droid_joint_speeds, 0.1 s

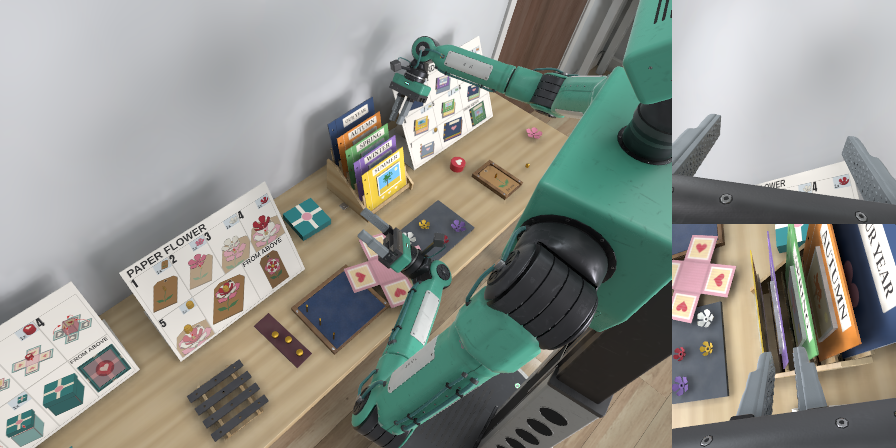R joints 34 41 -28 69 -97 87 -72, 631 -361 1043, 0 58 -81, 97 -18 -14, 18. L joints 17 26 -80 103 80 93 65, 446 86 1147, 84 16 52, 44 -76 -48, 110. Torso joints 911. Base. Camera 112 671 2068, 34 -48 -81, -80 -60 1

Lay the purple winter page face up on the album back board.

[0.00, 0.00, 0.00, 0.00, 0.00, 0.00, 0.00, 0.84, -0.03, -0.03, -0.41, 0.06, 0.66, 0.02, 0.42, 0.00, 0.001, 0.000, 0.000, 0.00]
